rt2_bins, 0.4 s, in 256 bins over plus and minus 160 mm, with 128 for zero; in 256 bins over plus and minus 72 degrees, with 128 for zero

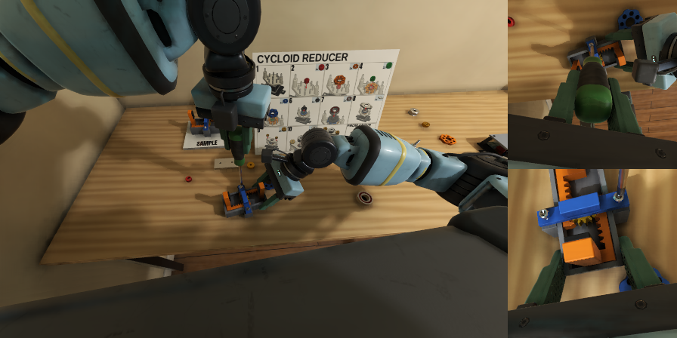R 404 -63 22, -9 61 -79, 99 14 0, 56. L 436 -17 211, -1 1 -100, -42 -91 0, 29. Base. Camera 196 -12 467, 56 -9 -82, -16 -99 0

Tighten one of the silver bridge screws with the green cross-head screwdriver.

0 128 128 128 128 128 128 149 128 129 128 128 127 217 255 128 128 128
